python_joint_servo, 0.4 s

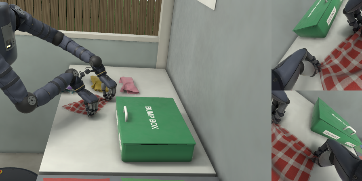R joints 33 3 -62 87 -5 -90 74, 510 34 17, 0 1 -100, 97 -25 -1, 1, tips 15 35 126, 21 50 125, 4 51 126, -13 47 122, -27 49 109. L joints 47 46 -68 86 56 -41 10, 585 220 18, 0 0 -100, -86 50 0, 0, tips 15 -36 125, 21 -50 126, 4 -50 126, -12 -47 122, -27 -48 109. Torso joints 748. Base. Camera 684 -1540 832, 3 92 -39, 100 0 8
right.servo_j([0.577, 0.057, -1.084, 1.518, -0.082, -1.572, 1.295])
right.gripper.move(0.001)
right.move_thumb(0.015, 0.035, 0.126)
right.move_index(0.021, 0.050, 0.125)
right.move_middle(0.004, 0.051, 0.126)
right.move_ring(-0.013, 0.047, 0.122)
right.move_little(-0.027, 0.049, 0.109)
left.servo_j([0.819, 0.808, -1.186, 1.495, 0.977, -0.711, 0.173])
left.gripper.move(0.000)
left.move_thumb(0.015, -0.036, 0.125)
left.move_index(0.021, -0.050, 0.126)
left.move_middle(0.004, -0.050, 0.126)
left.move_ring(-0.012, -0.047, 0.122)
left.move_little(-0.027, -0.048, 0.109)
torso.move(0.748)
base.move(0.000, 0.000, 0.000)

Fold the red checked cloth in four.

right.servo_j([0.581, 0.055, -1.082, 1.499, -0.078, -1.561, 1.291])
right.gripper.move(0.000)
right.move_thumb(0.016, 0.052, 0.121)
right.move_index(0.021, 0.047, 0.124)
right.move_middle(0.005, 0.049, 0.124)
left.servo_j([0.823, 0.793, -1.189, 1.470, 0.984, -0.710, 0.161])
left.move_thumb(0.016, -0.049, 0.122)
left.move_index(0.020, -0.044, 0.124)
left.move_middle(0.004, -0.046, 0.124)
left.move_ring(-0.012, -0.048, 0.122)
left.move_little(-0.028, -0.049, 0.109)
